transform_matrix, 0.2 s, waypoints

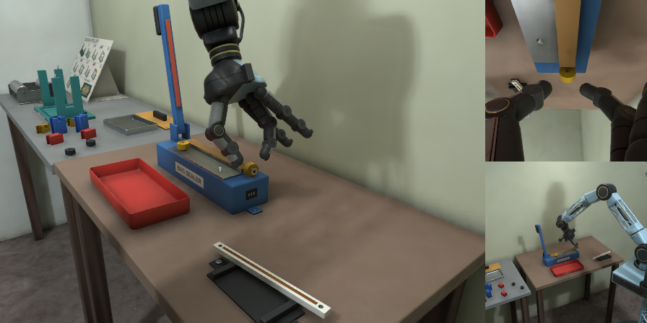R 732 -6 113, -16 -43 -89, 94 -34 0, 41, tips 0 -33 176, 30 118 163, 0 31 178, -30 125 157. Camera 171 -388 355, 76 54 -36, 58 -81 1
matrix: 0.302 0.940 -0.157 0.732 0.834 -0.340 -0.434 -0.006 -0.462 0.000 -0.887 0.113; gripper: 0.041; thumb: 0.000 -0.033 0.176; index: 0.030 0.118 0.163; middle: 0.000 0.031 0.178; ring: -0.030 0.125 0.157

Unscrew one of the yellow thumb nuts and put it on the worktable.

matrix: 0.263 0.941 -0.214 0.732 0.729 -0.339 -0.595 -0.005 -0.632 0.000 -0.775 0.111; gripper: 0.042; thumb: 0.000 -0.034 0.175; index: 0.030 0.123 0.159; ring: -0.030 0.124 0.157
